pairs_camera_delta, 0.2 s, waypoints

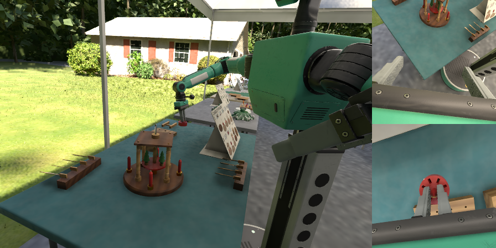R -19 -30 1281, 11 97 21, -45 24 -86, 12. L 164 26 244, -37 40 84, 90 -5 43, 110. Base. Camera 515, 8 -95 -30

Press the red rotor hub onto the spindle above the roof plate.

R: position x=-9 y=-11 z=-49 rotation rx=+0.8 ry=-9.5 rz=-3.1 grip=-12 | base forward=+0 left=+0 turn_left=+0.0
